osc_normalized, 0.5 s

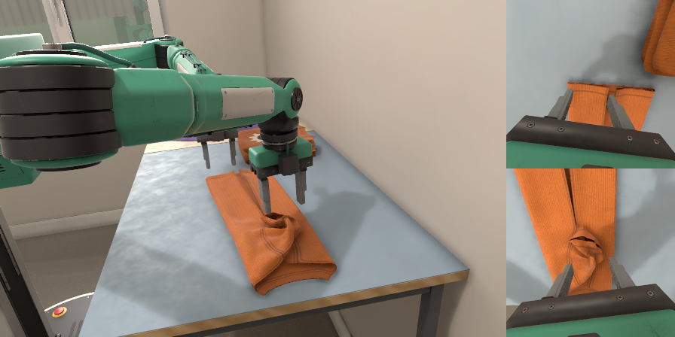R 629 -301 82, 1 0 -100, 99 12 1, 63. L 544 33 54, -1 0 -100, 100 -7 -1, 61. Base. Camera 461 -898 428, 17 90 -40, 97 -22 -9

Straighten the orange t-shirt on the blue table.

[-0.055, 0.062, -0.003, 0.000, 0.003, 0.443, -0.07, 0.000, 0.000, 0.000, 0.000, 0.000, 0.000, -0.10, 0.000, 0.000, 0.000]
